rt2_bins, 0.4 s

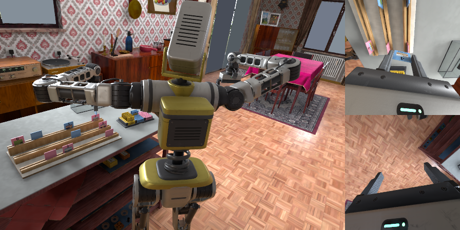R 350 -356 270, 0 0 -100, 0 100 0, 110. L 409 372 151, 5 2 -100, 93 36 5, 47. Base. Camera -728 207 684, 87 -21 -44, -19 -98 10

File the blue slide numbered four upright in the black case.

0 128 128 128 128 128 128 0 145 98 128 129 125 187 156 128 128 128
